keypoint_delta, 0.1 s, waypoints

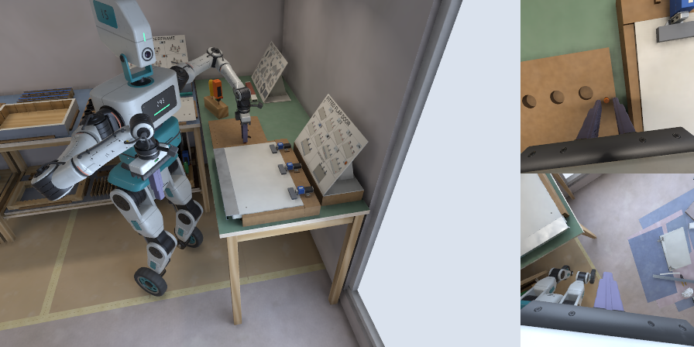R -324 749 786, 0 100 0, -42 0 -91, 0. L -76 994 1493, 0 100 0, 21 0 -98, 28. Base. Camera 1028, 1 64 77, 100 -1 0

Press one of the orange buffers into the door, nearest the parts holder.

R500500500499500500499500500 L499517501501500496500500505 B500500500
